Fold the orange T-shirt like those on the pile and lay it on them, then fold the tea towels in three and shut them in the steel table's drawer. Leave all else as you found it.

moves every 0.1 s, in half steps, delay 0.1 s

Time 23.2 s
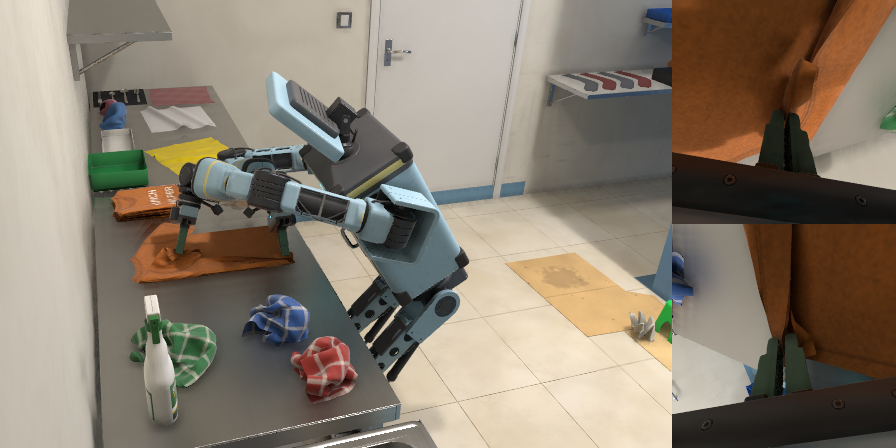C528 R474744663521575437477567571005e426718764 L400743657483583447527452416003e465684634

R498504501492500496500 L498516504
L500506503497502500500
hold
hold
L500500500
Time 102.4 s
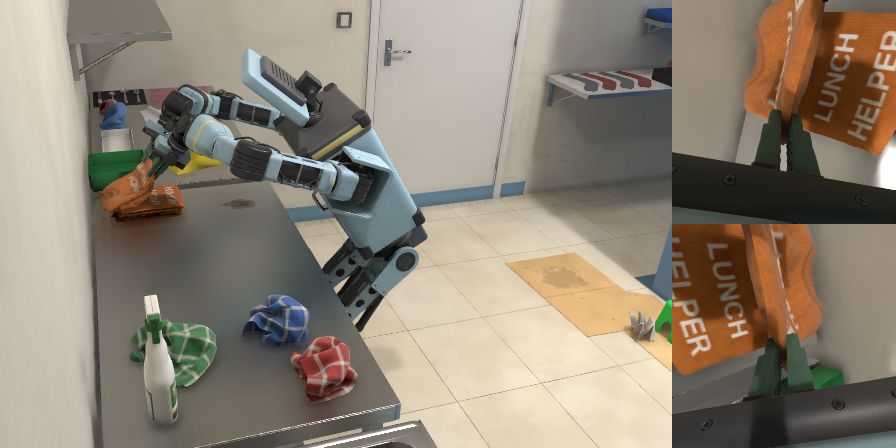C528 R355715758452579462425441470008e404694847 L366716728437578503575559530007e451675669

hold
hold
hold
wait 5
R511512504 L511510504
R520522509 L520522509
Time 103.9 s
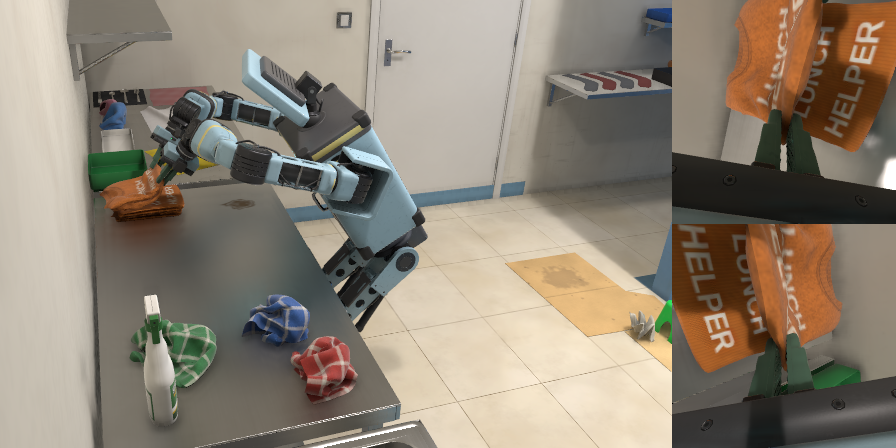C528 R362722760452580463425441470008e406697853 L373724731437578503575559530007e451676667

R524526511 L523524509
R522524511 L522524508500500500500
R519524508498500501500 L519524508500500503500
R518524506 L518524506498500504500
R516522507500500503500 L518524506
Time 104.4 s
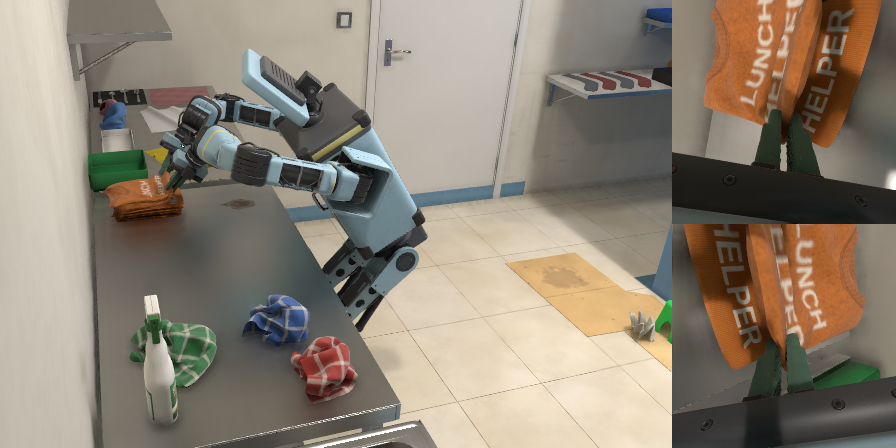C528 R368730763452579462425440470008e407701857 L380731734436577503574560529007e451678666

R518522506500500503500 L518522506498500501500
R518524506 L516522507498500501500
R516522507498500501500 L516522507
R516520507 L516522507
R511514504 L511514504
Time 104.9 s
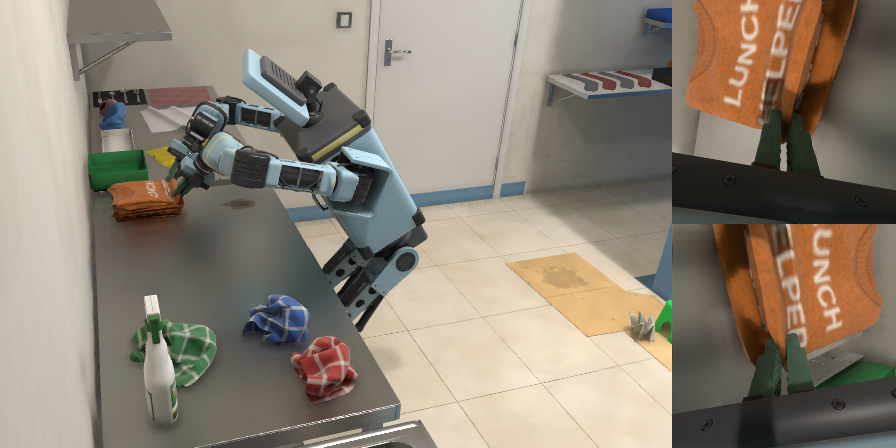C528 R372735764450578461426439471008e409704860 L384736735436577502574561529008e451680666

L504506502500500500500
hold
hold
R501498502 L503500500
R503496503502500499518 L504496499502500499518
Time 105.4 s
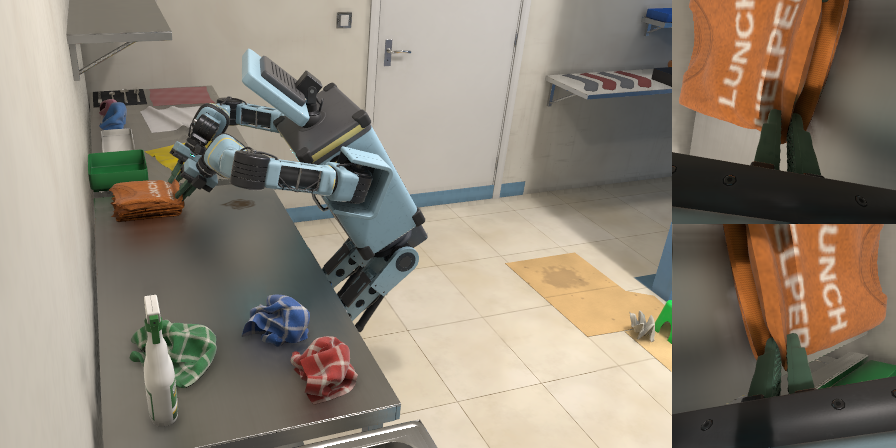C528 R373736765450578461427439471008e409704861 L385737736435576502573562528008e450680666

R501494502 L502496499
R500496500500500500500 L499496498
R499496498e500490500 L497494500
R496494498 L497492500
R496494498 L499494498
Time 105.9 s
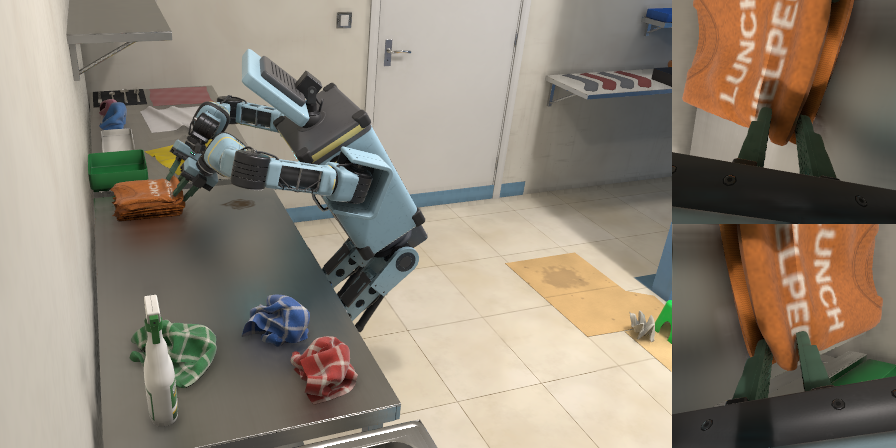C528 R373735765450578462427439471026e409702861 L385736736436576503574561529026e451680665

R500492500 L499492498
R511480504502500499500 L508480504
R520468509502500496500 L519468508500500497500e508476501
R524462511502500496500 L526462510502500496500e511470501
R520460509503500495524 L525462508502500493524
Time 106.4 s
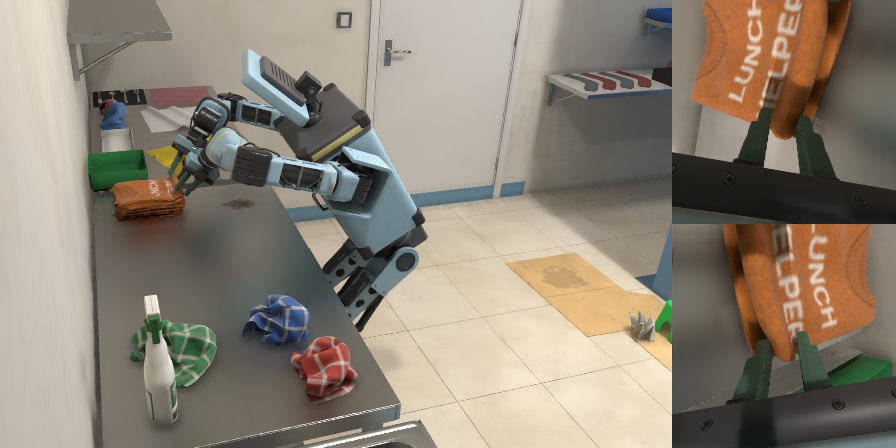C528 R376728766452579462425440470026e409699861 L388730737437577503575560529026e453675665

R505454506506500485500 L508454504506498485500
R488446505509500477500 L491446495509498477500
R480442504511500473500 L485442494511500473500
R480442504513500471500 L485440494512502470500
R480440504511500473500 L485440494510502471500
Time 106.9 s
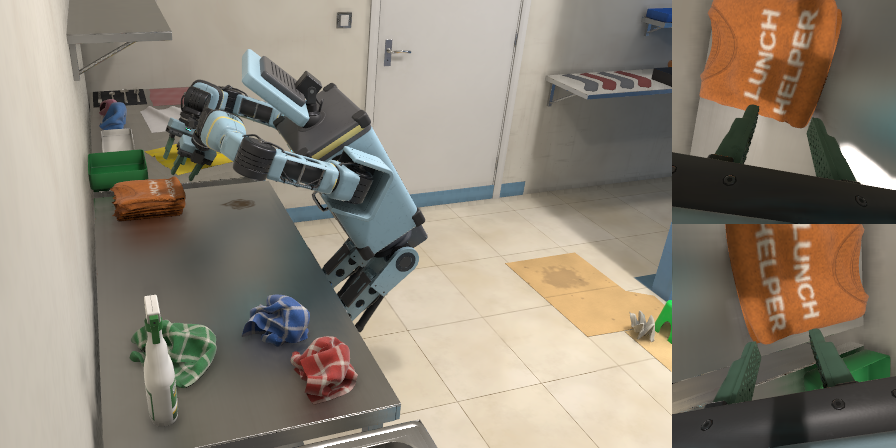C528 R374714768469590469415459466050e407691854 L387715736454588510585541534050e454671667

R480438504511500473500 L483440496511500473500
R481440502511500473500 L483440496511500473500
R483444504510502474500e495458447 L485444494510500474500
R490466503507502484500 L492466496506500485500
hold
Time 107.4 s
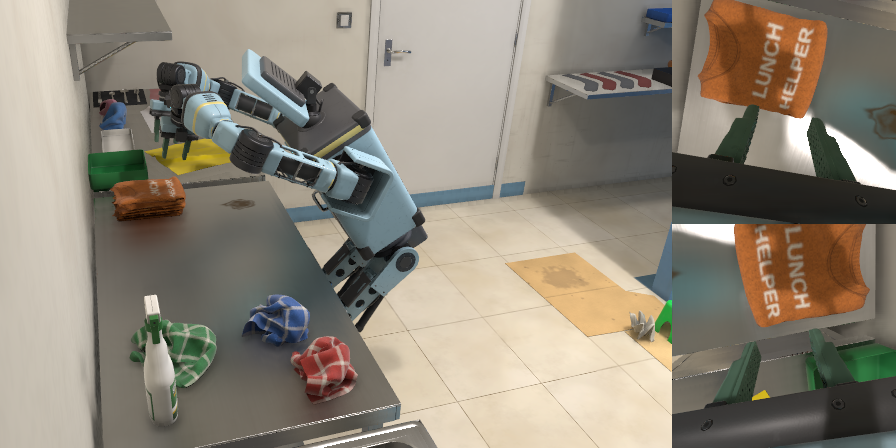C528 R370699769491597478408483464050e405681841 L383701735475595518592517536050e451669675

R500500500
hold
hold
B500502500
B499505500
B499509500
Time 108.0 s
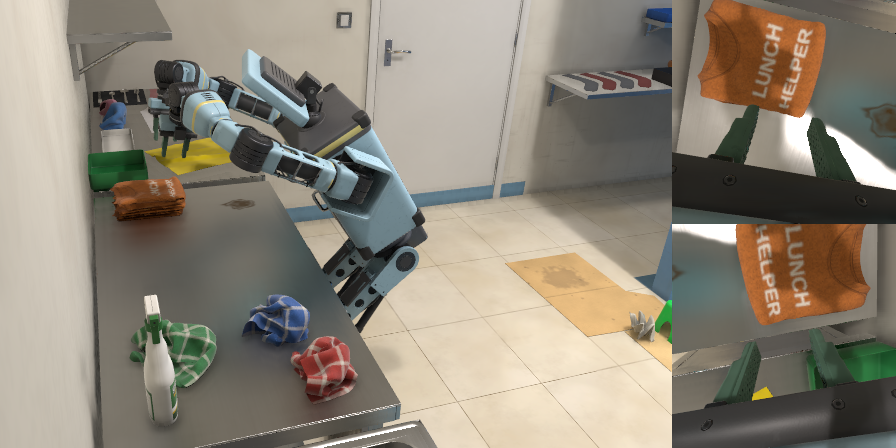C528 R370699768491597478408483464050e406681840 L383701735475595518592517536050e451669674

B498513500
B498516500
B498520500
B497523500
B496525499
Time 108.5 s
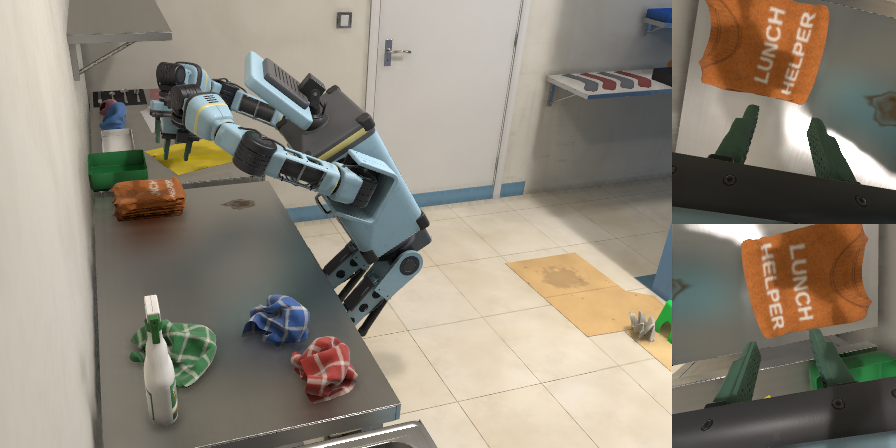C528 R373699761491597478408483464050e410681832 L387701727475595518592517536050e455669665

B496528499
B496530500
L499500498 B496533500
B496534500
B495536500
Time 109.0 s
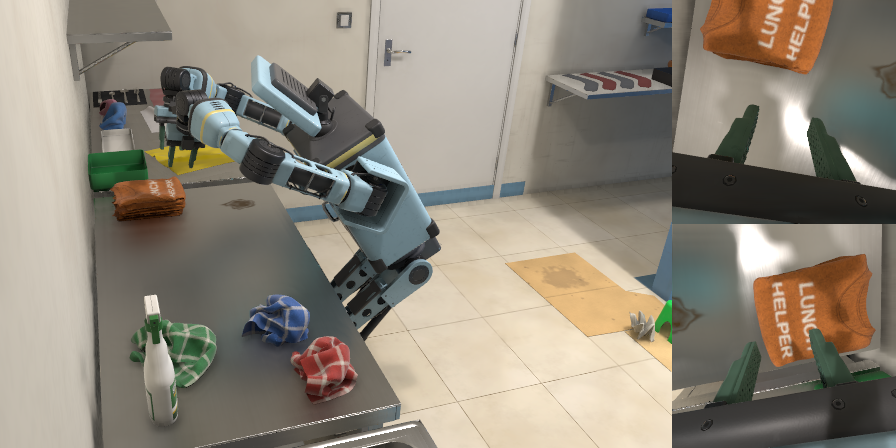C528 R381699744491597478408483464050e417681816 L394701710475595518592517536050e462669650

B495537500
B495538499
B495539499
B495539500
B495538500
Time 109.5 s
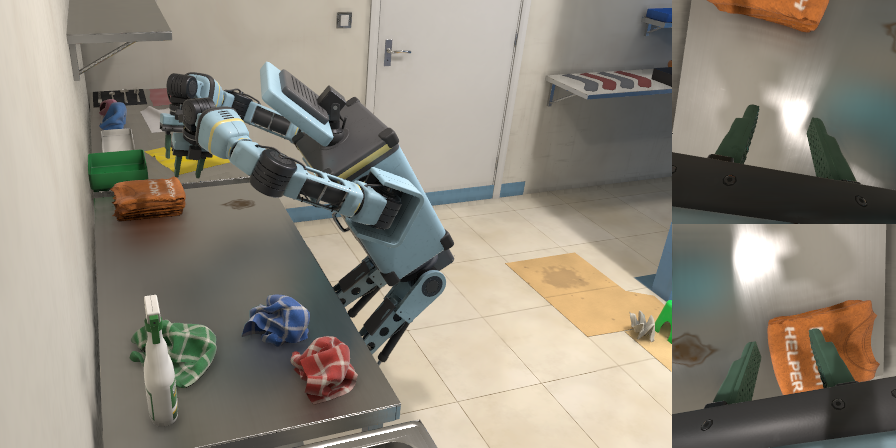C528 R389699727491597478408483464050e426681797 L402701693475595518592517536050e471669631

B495537500
B495537499
B495536499
B495534500
B496532500
